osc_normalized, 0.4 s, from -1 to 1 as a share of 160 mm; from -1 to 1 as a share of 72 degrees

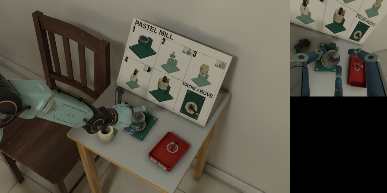R 602 -18 106, 77 -1 -64, 0 -100 2, 60, tips 0 -44 147, 32 18 147, -30 17 146. Base. Camera 136 -567 1128, 42 46 -79, 74 -67 0

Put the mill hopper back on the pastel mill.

[-0.008, -0.021, 0.113, 0.000, 0.000, 0.000, 0.14, 0.000, 0.014, 0.000, 0.000, 0.000, 0.000, 0.008, -0.005, 0.000, 0.000, 0.000, 0.000]
